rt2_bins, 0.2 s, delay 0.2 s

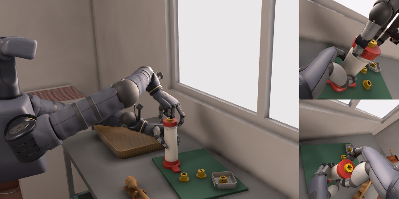R 638 -87 217, 0 0 -100, 59 -81 0, 67, tips 14 5 124, 24 86 125, 7 87 125, -10 41 60, -21 39 55. L 640 -86 116, 15 -85 -50, -98 -17 0, 44, tips 15 -15 124, 24 -72 125, 6 -75 125, -10 -43 56, -22 -42 51. Base. Camera 12 -1266 725, 39 87 -29, 90 -43 -5

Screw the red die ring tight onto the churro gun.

0 127 128 128 129 128 203 82 128 128 128 128 128 128 128 128 128 128 128 130 128 128 129 128 128 128 128 128 128 179 128 128 128 128 128 128 128 128 128 128 128 128 128 128 128 128 128 128
